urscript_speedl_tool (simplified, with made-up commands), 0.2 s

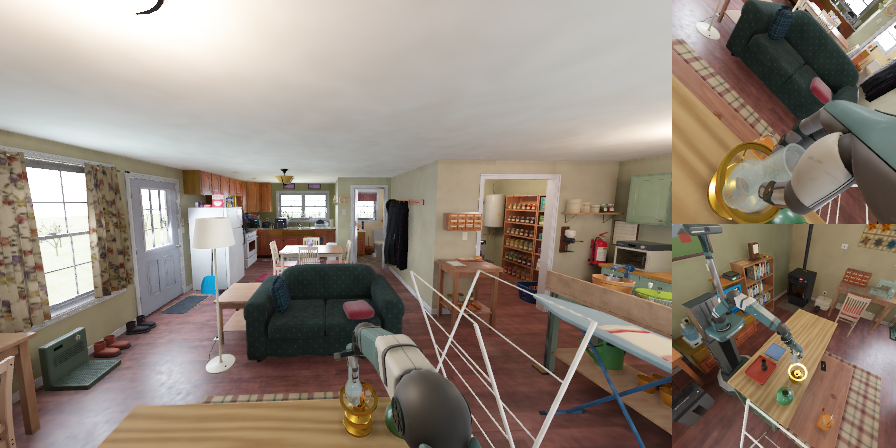R 60 600 730, 0 100 -1, -12 1 99, 29, tips 15 24 124, 22 68 126, 4 69 125. Camera 851, 0 10 100, 100 0 0

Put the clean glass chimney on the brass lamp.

speedl(in_tool([-0.093, 0.164, 0.048, 0.00, 0.00, 0.11]), a=5)
rq_move(217)
set_thumb([0.000, 0.000, 0.000])
set_index([0.000, 0.000, 0.000])
set_middle([0.000, 0.000, 0.000])
